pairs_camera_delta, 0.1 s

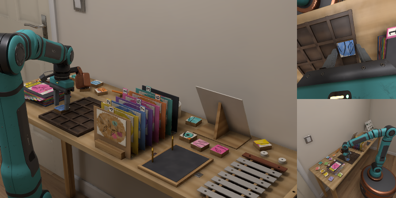R -378 26 1873, -7 94 33, -75 -27 60, 60. Camera 817, 0 -92 -40

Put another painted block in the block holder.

position x=-14 y=-27 z=-6 rotation rx=+0.1 ry=+0.0 rz=+0.0
